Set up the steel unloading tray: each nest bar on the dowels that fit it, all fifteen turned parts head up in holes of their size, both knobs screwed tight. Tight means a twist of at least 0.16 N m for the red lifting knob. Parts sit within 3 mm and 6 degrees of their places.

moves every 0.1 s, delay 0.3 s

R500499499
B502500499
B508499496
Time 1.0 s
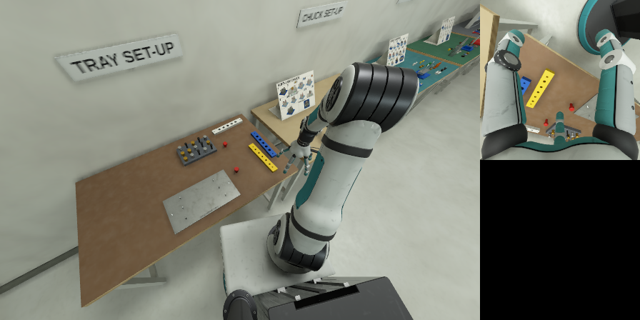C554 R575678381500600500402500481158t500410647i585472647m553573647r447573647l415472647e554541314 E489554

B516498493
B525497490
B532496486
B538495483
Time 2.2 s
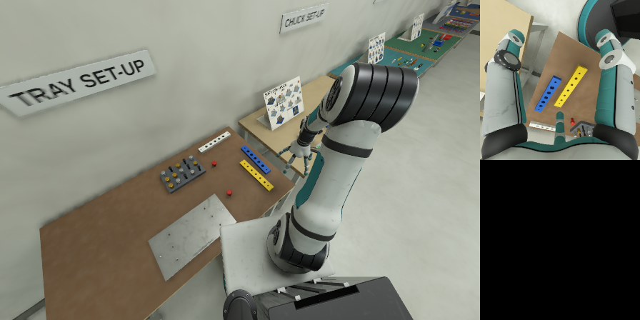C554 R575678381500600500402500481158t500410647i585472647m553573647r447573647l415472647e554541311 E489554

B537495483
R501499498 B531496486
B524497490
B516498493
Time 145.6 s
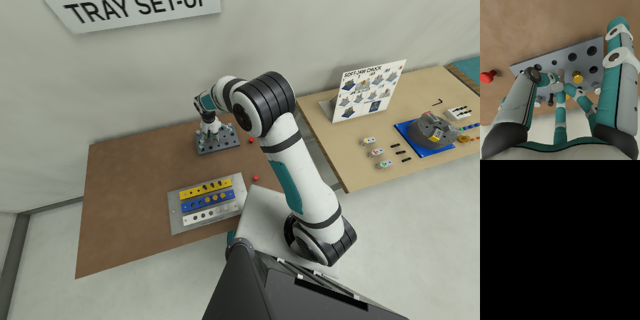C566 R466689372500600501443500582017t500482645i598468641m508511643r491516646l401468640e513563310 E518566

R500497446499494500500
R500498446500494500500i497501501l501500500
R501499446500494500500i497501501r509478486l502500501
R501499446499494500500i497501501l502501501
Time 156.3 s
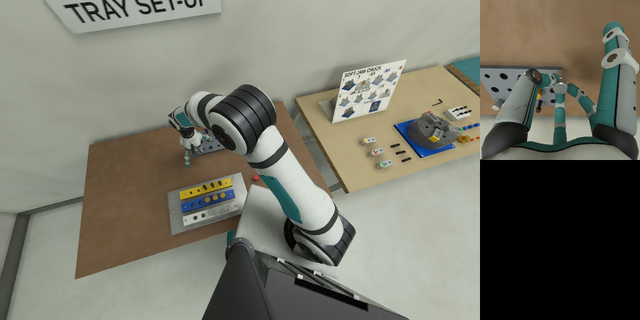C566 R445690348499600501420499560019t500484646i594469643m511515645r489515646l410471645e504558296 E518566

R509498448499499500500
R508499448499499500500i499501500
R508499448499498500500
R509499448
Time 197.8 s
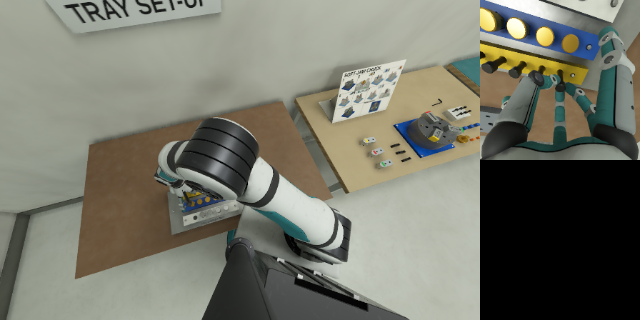C566 R437701302500600500408500540012t500487646i590471646m509512646r491512646l402468641e494557278 E518566

R501504500t500512493i500500499m491491493r508491494
R501503500t500504498i500500499m497497498r503497498l499500500
Rt500499500i501500500m501500500r500501500
Ri501500500m501500500
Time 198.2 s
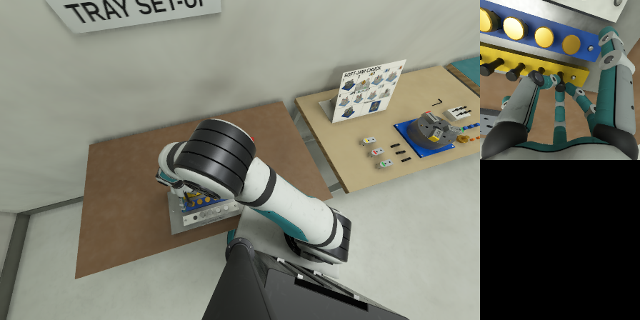C566 R437703302500600500408500540012t500487646i590471646m509512646r491512646l402468641e493558279 E518566

Rm500501500r500500499
Rt500500499m500501499r499501499l501500501
Rt500497499m501503499r498502499l500500501
Rt500494500i507497496m503504500r497505500l496499497
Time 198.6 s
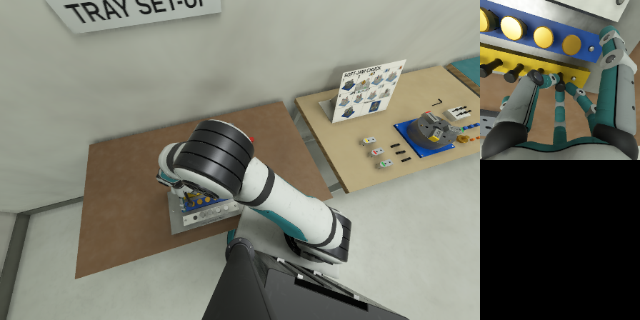C566 R437704302500600500408500540016t500485646i590471645m510513647r490513646l402468641e493559279 E518566

Rt500494501i513495492r497504501l493498495
Ri515495491r499502501l489496491
Ri513496491
Ri510497492l495498496
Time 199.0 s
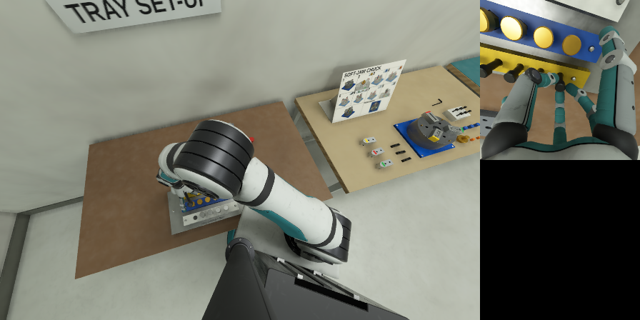C566 R437704302500600500408500540024t500481646i593470643m512516646r488516645l401468640e493559279 E518566

R501500499i505498496l496499497
Rl496499497
Ri504499496l496499496
Ri503499497l496499496
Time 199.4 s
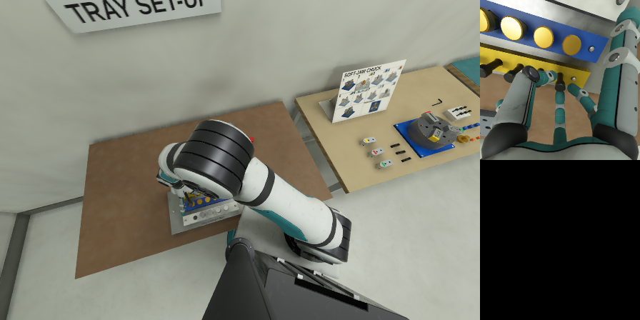C566 R437704302500600500408500540027t500478646i607465634m513518646r487517646l393465634e493559279 E518566

hold
R501497501t500498500m501502500r498502500
R502483502t500496500m502503500r497503500
R505471507500502500500
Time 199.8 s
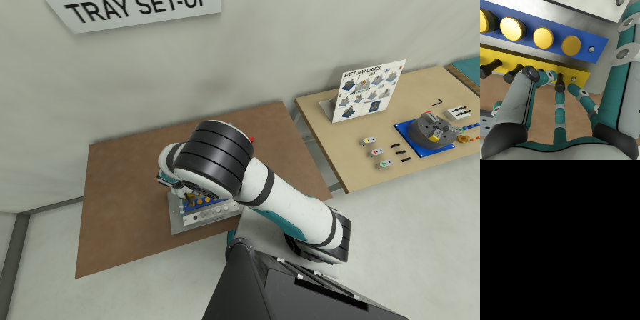C566 R437704302500600500408500540027t500478646i612464630m513518646r487517646l388464630e493559279 E518566

R512475524500505500500
R520487541500508500500
R523495550500510500500
R524498551500510500500
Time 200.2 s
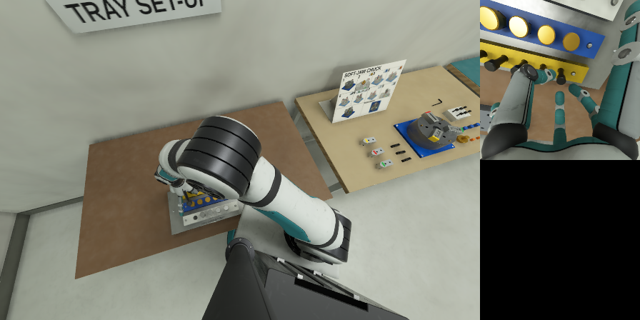C566 R438697304500600500409500542034t500475646i612463629m515520646r485520646l387463629e498554280 E518566

R525499550500510500500
R525499550501510500500
R524499551501510500500
R524499550501510500500
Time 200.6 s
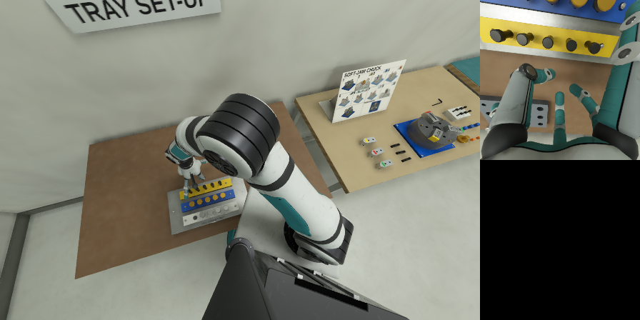C566 R447695323500600500415500553035t500474646i612463629m515521646r485520646l387463629e502554287 E518566

R525499550500510499500
R525499550500510499500
R524500550501510500500
R524499550501510500500
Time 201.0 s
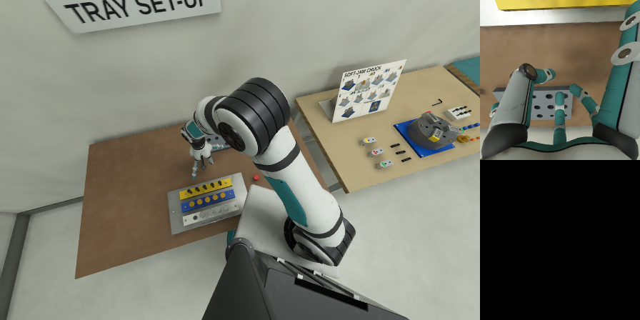C566 R458695347500600500426500567035t500474646i612463629m515521646r485520646l387463629e509557300 E518566

R524499549501510500500
R524499549501510500500
R524499550501510500500
R524499550501510500500
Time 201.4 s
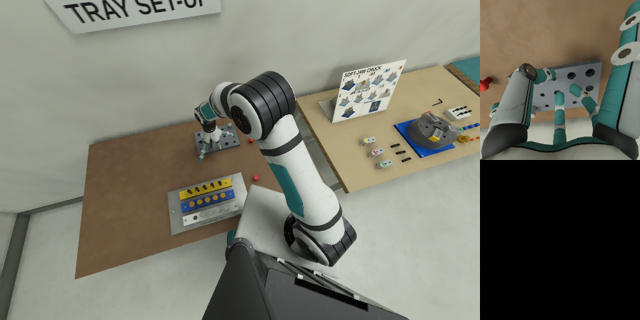C566 R467695367500600499435500576035t500474646i612463629m515521646r485520646l387463629e513562308 E518566

R524499549501510500500
R523500547500509500500
R519508537500508500500
R513516524501506500500
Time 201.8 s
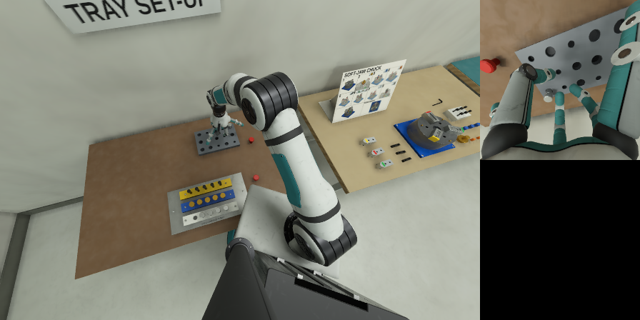C566 R479695392500600500449500586035t500474646i612463629m515521646r485520646l387463629e519573321 E518566

R506512511
hold
hold
hold
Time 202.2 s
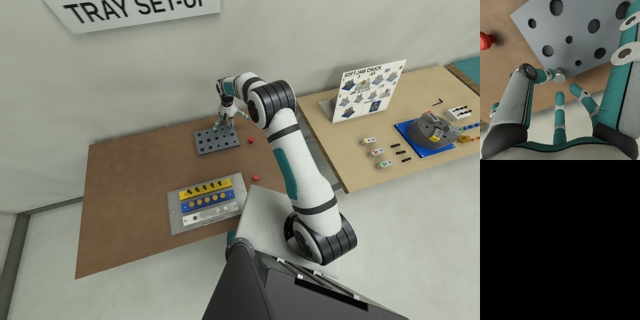C566 R486699406500600499458501591035t500474646i612463629m515521646r485520646l387463629e521582327 E518566

hold
hold
hold
R500498498
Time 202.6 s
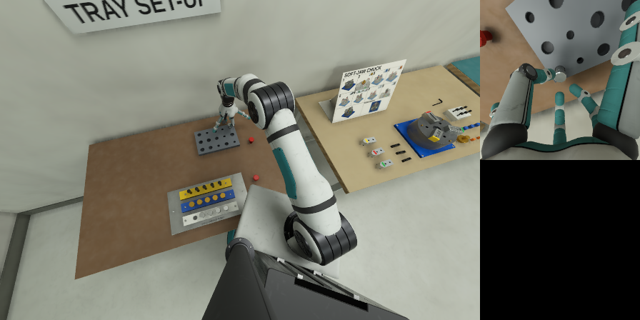C566 R486700407500600500458500591035t500474646i612463629m515521646r485520646l387463629e522583327 E518566

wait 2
R501499498
hold
R501506498
R501520498
R501523498t500503500m498498500r502498500
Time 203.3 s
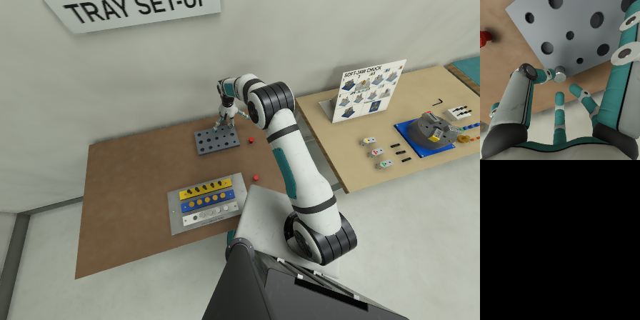C566 R486700406500600500458500591035t500474646i612463629m515521646r485520646l387463629e522582327 E518566

R501512499t500505500m497496500r503497500
R501502499
Rt500505500m497496500r503497500
R501500498t500504500m497496500r503496500
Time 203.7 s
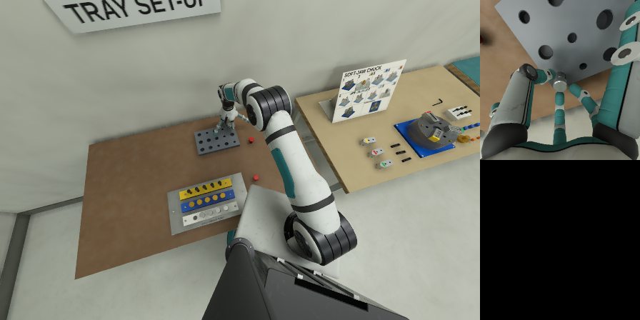C566 R486707406500600500458500591031t500477647i612463629m514519647r486519646l387463629e521587329 E518566

hold
Rt500505497i499500501m497496497r503496497l501500501
Rt500513492i494502505m493491493r506491493l505502504
R501492499t500516490m491488491r508489492l506502505
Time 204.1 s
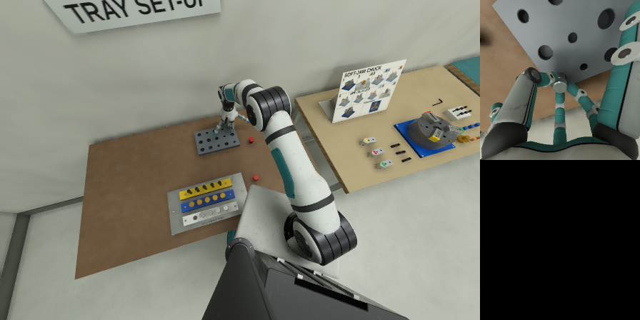C566 R486708406500600500458500591022t500481647i612463629m511516647r488516647l387463629e521587329 E518566

R501479499t500516490i494502505r508488492l506502505
R499467492500499500500t500519488i494502505m490486490r510486490l506502505
R495460479500497500500t500520487i494502505m489484489r511485489l506502505
R490462466500495500500i494502504m489484488r512484488l506502504
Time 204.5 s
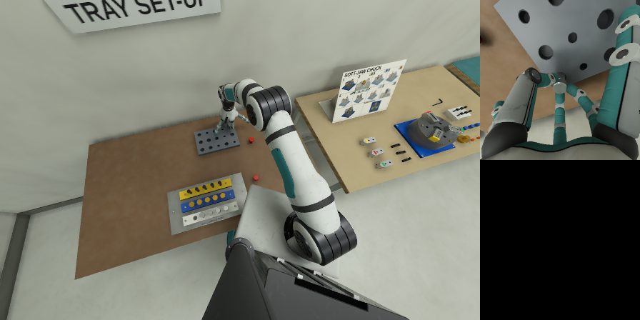C566 R486704406500600500458500591019t500483645i607465634m510515646r489515645l393465634e521585328 E518566

R487472455500494500500t500520486i494502504l506502504
R486483448500494499500i494502504l507502504
R485490446500494499500i493502504l507502504
R485494446499494500500t500520487i495502503l507502504
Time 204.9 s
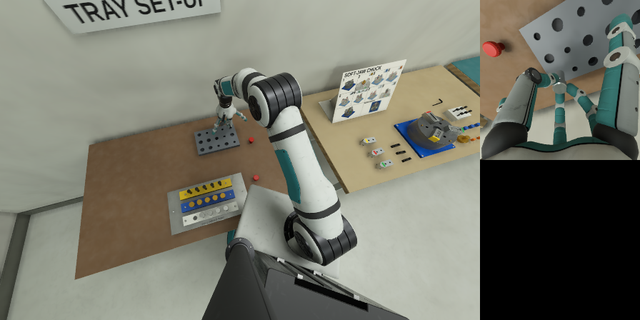C566 R482690393500600500453499588019t500484645i599468640m510514645r489515645l400468639e521568319 E518566

R485497446499494500500l506502503
R485498445499494500500i497501501l505502503
R485499445499494500500
R485499445500494500500
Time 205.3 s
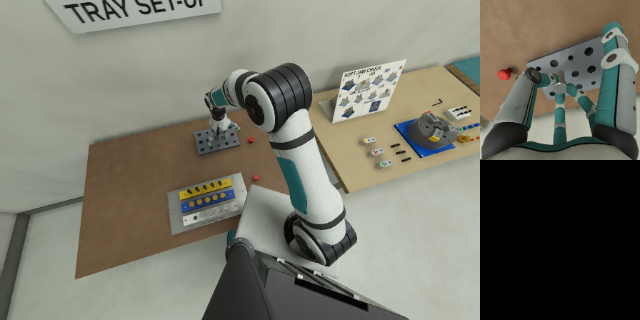C566 R476687373500600500446500584019t500484645i594469643m510514645r489515645l407470643e519559310 E518566

R485499445500493500500i498501501
R485498445499493501500
R485498446499494501500
R485498446499494500500
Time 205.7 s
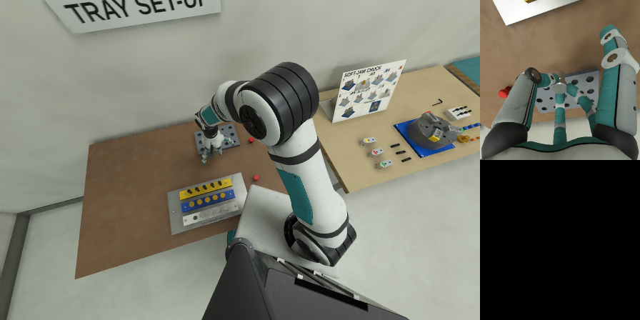C566 R469688350500600501438500579019t500484645i591470644m510514645r489515645l411471645e516551298 E518566

R485499446500494500500
R485499446500494500500
R485499445499494500500
R485499445499494500500
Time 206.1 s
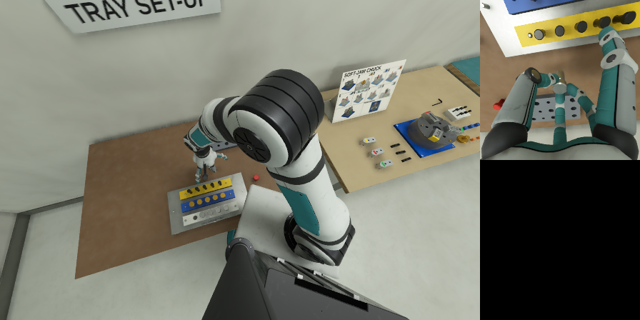C566 R461687324500600501430500572019t500484645i589471645m510514645r489515645l411471645e513545285 E518566

R485499446499494500500
R485500447499494501500
R486503447499494501500
R486509448499494500500
